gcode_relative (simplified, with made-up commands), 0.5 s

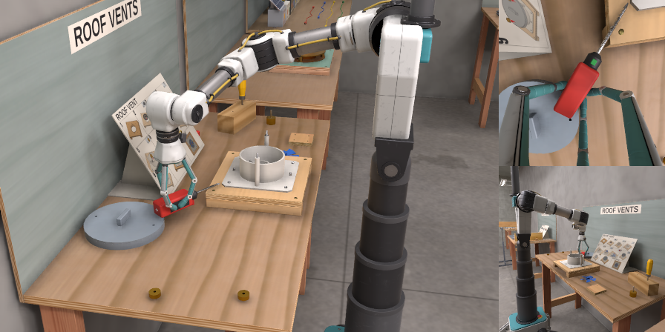R 572 72 48, -3 -4 -100, -81 58 0, 30, tips 0 -39 199, 9 9 196, -9 9 196. Base. Camera 47 1397 850, 21 -88 -43, -97 -23 0

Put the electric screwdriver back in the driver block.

G91 G1 X0.6 Y0.6 Z3.2 A0.0 B0.0 C0.0 S40.6
M100 (thumb) 0.0 -1.4 1.9
M100 (index) -20.3 8.8 -8.2
M100 (middle) 20.6 9.6 -8.1
